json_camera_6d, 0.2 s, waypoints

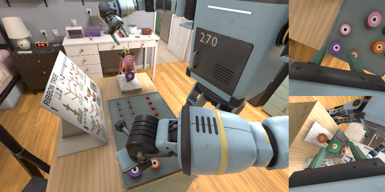R -139 -361 876, 53 85 5, 76 -44 -47, 72. L -30 220 450, -15 65 75, 86 -30 43, 63. Base. Camera 530, 4 -78 -62
{"right": {"position": [-0.139, -0.361, 0.876], "rotation": [0.374, -0.290, 0.881, 0.762, -0.444, -0.470], "gripper": 0.072}, "left": {"position": [-0.030, 0.220, 0.450], "rotation": [-0.496, -0.703, 0.509, 0.855, -0.296, 0.426], "gripper": 0.063}, "base": [0.000, 0.000, 0.000]}

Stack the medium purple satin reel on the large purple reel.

{"right": {"position": [-0.139, -0.361, 0.875], "rotation": [0.374, -0.290, 0.881, 0.762, -0.444, -0.471], "gripper": 0.072}, "left": {"position": [-0.030, 0.224, 0.455], "rotation": [-0.497, -0.703, 0.509, 0.855, -0.296, 0.426], "gripper": 0.063}, "base": [0.000, 0.000, 0.000]}
